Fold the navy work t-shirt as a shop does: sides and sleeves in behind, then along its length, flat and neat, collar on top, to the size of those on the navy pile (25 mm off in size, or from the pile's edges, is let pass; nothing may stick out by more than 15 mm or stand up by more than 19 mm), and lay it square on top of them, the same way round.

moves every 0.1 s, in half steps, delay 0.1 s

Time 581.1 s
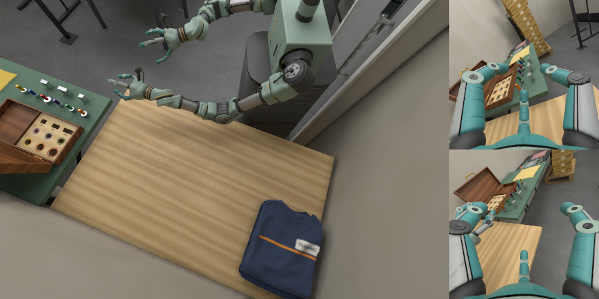C570 R433685442405531491518575563130t500427647i563536647m437537647e509690508 L396693399407504537537507593060t500538646i533481647m467481647e518716369

B500530441
B500533434
B500534433
B500530439
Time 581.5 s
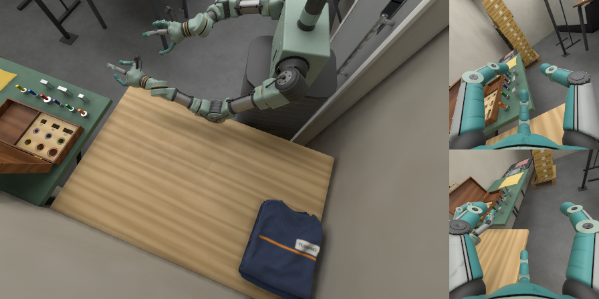C570 R437685455405531507528575560130t500427647i563536647m437537647e524690510 L394693419414503551552507585060t500538646i533481647m467481647e509716372

B500525451
B499516467
B500507485
hold
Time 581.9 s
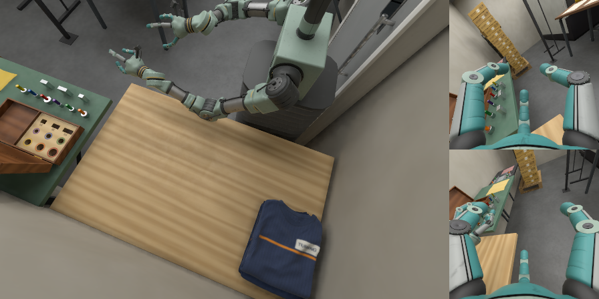C570 R441685464406531516534575557130t500427647i563536647m437537647e533690510 L394694432420503560560507580060t500538646i533481647m467481647e503716374

hold
hold
hold
hold
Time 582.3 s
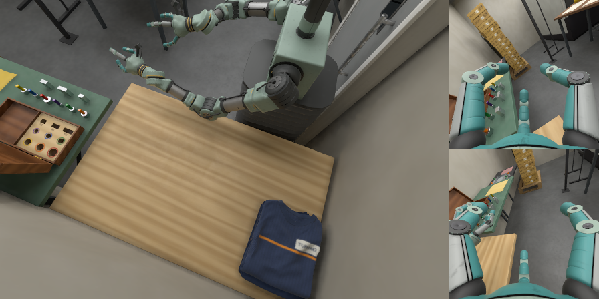C570 R441685465406531516534575557130t500427647i563536647m437537647e533690510 L394693433420504560560507580060t500538646i533481647m467481647e503716374

hold
L500490494504498501500
L497480484509496503500
L493464466516494508500
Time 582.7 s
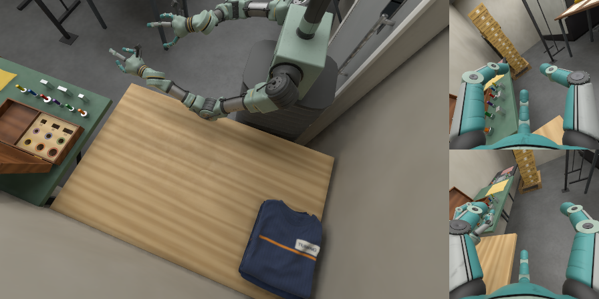C570 R441685465406531516534575557130t500427647i563536647m437537647e533690510 L393692431419501559559505581060t500538646i533481647m467481647e503716374

L489450445524492510500
L485434423533488516500
L482424400540484518500
L481414377548478521500
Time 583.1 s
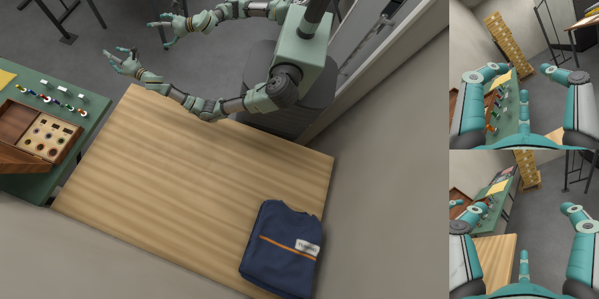C570 R441685464406531516534575557130t500427647i563536647m437537647e533690510 L390681418416484552553494584060t500538646i533481647m467481647e503717371

L484406351553474523500
L489402325559470525500
L496404298563464526500
L506412276567460526500
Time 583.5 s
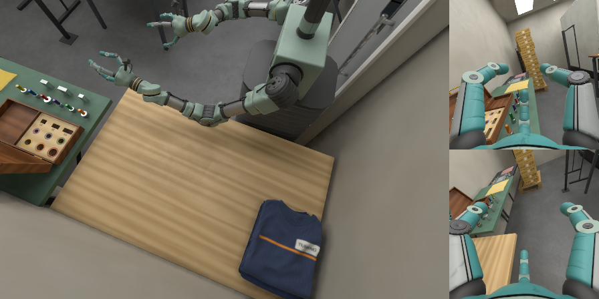C570 R441685464406531516534575557130t500427647i563536647m437537647e533690510 L387667392413461531542475587060t500538646i533481646m467481647e503717364

L517422256569456526500
L531436246570454524500e499500449
L545454238571452522500e500500445
L557474240572452519500e502500446
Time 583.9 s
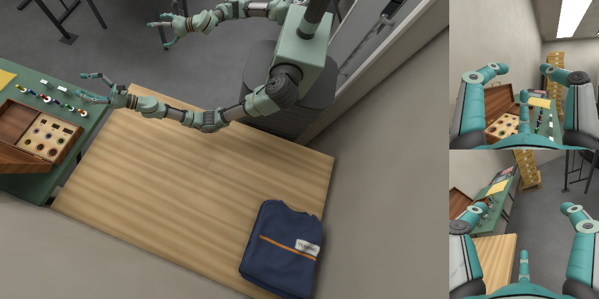C570 R441685464406531516534575557130t500427647i563536647m437537647e533690510 L391656349417445490526445579060t500538646i533481646m467481647e503718356

L565492247571452516500e502498446
L572508263569454514500e503496450
L576522283566458510500e502496456
L578532307563462507500e503496461
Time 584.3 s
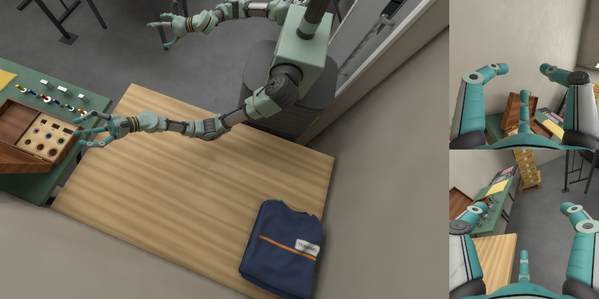C570 R441685464406531516534575557130t500427647i563536647m437537647e533690510 L401657307430451448514419557060t500538646i533481646m467481647e504718347

L576540331557466505500e504494465
L568542359552472503500e502494471
L562540384544476502500e500494475
L553536408537480502500e501494479
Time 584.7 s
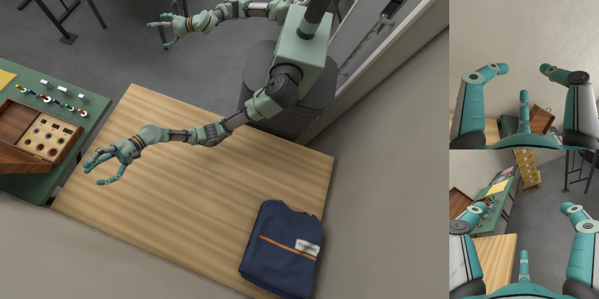C570 R441685464406531516534575557130t500427647i563536647m437537647e533690510 L414666278443472423508405529060t500538646i533481646m467481647e506718341

L543528430530484500500e500494483
L532520452522490499500e498494489
L521512471515494501500e498496495
hold
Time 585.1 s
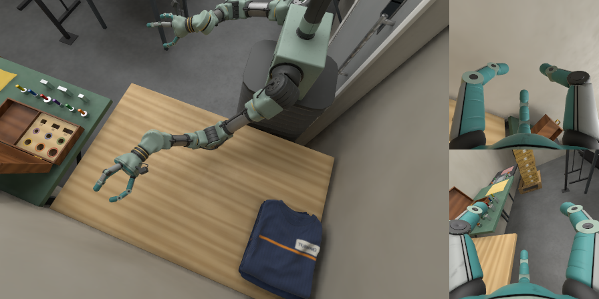C570 R441685464406531516534575557130t500427647i563536647m437537647e533690510 L419670270447481417507402518060t500538646i533481646m467481647e506718338

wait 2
L504496501
hold
L506496500501498498500
L513496498
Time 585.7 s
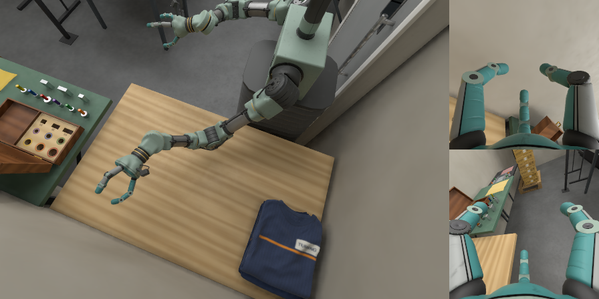C570 R441685464406531516534575557130t500427647i563536647m437537647e533690510 L419670269448482417507402517060t500538646i533481646m467481647e506718338

L525496494503496497500
L539498490505492498500
L555498483510488497500t500499500
L572500476513484494500
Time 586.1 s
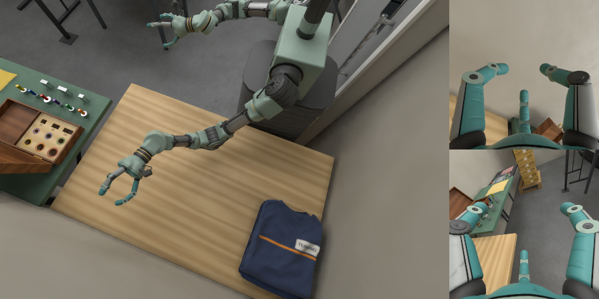C570 R441685464406531516534575557130t500427647i563536647m437537647e533690510 L424670267451486414505401514060t500538646i533481646m467481647e507719339

L585502470515480493500
L595504465516478491500
L598506462518476491500i499500500m501500500
L598508462518476491500
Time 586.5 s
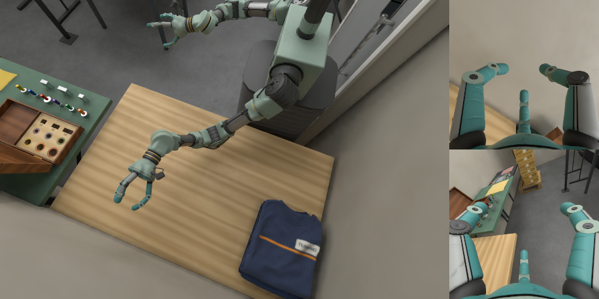C570 R441685464406531516534575557130t500427647i563536647m437537647e533690510 L439672261461496408499400505059t500537646i533481646m467481647e508721341

L596510461518476491500
L594510461518476491500
L593512458516476491500t500498500i497502500m503502500
L592512456518476491500t500494499i493504498m507505498
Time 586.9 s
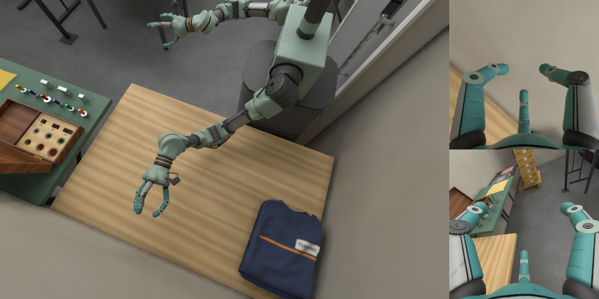C570 R441685464406531516534575557130t500427647i563536647m437537647e533690510 L454674254473507404493400495058t500537646i532481646m468481647e508721342

L590514453518476491500t500498500i498502500m503502500e490490499
L590514453517476493500t500501500i502499500m498499500e487486495
L589516452518478491500t500502501i503498501m496498501
L587516452516478491500
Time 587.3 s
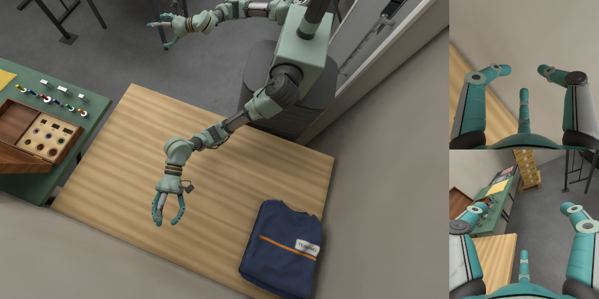C570 R441685464406531516534575557130t500427647i563536647m437537647e533690510 L469678246487518402490402484054t500536646i530482646m470483646e506719341

L584516449518476491500
L582518446518476491500
L580518445517476493500i500501500m501500500
L579518443517476495500
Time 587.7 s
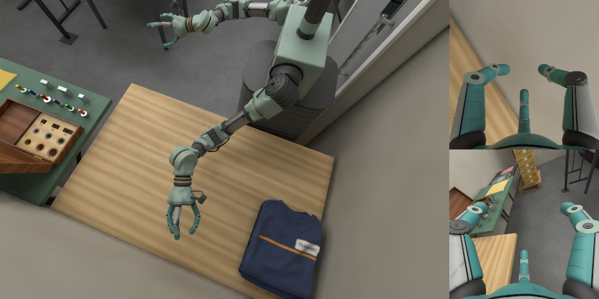C570 R441685464406531516534575557130t500427647i563536647m437537647e533690510 L485682236503529404488405471055t500536647i531482646m469482647e505716336

L577520442518474498500t500497499i497502499m503502499
L578522440519472500500t500493498i493504498m507504498
L577524442520470503500t500498500i498501500m502501500
L575526442520470505500t500495499i494503499m506503499
